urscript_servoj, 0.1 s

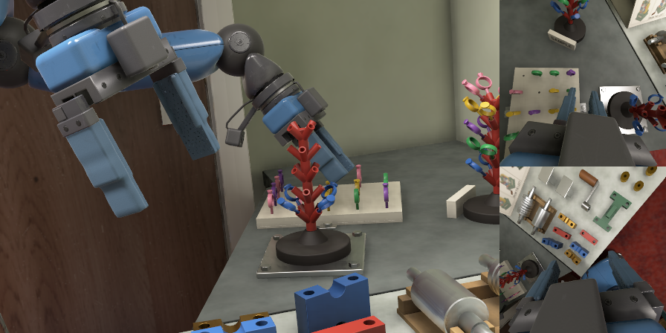R joints -2 -8 130 0 -102 31, 433 -205 213, 34 1 -94, -46 -87 -18, 94. L joints 11 5 85 22 -59 -34, 589 241 82, 57 -22 -79, -31 -95 4, 28. Torso joints 788. Base. Camera 548 -781 350, -8 97 -24, 99 5 -11
servoj([-0.0273, -0.1384, 2.2622, 0.0043, -1.7735, 0.5486]) # right
rq_move(0) # right
servoj([0.1907, 0.0957, 1.4828, 0.3847, -1.0361, -0.6019]) # left
rq_move(180) # left
set_torso([0.788])
set_base([0.000, 0.000, 0.0000])

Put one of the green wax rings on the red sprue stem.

servoj([0.1458, 0.1668, 1.3640, 0.2147, -0.9865, -0.3824]) # left
set_base([0.000, 0.000, -0.0001])
